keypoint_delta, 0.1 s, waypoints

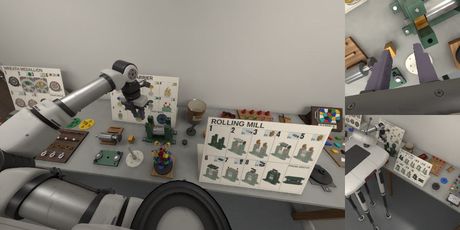R -162 403 387, 0 100 1, 93 0 -37, 32. Base. Head 9 46. Camera 1458, 0 72 70, 100 0 0

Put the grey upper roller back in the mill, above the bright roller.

R444505491491501533509501466 B500500500 E499500
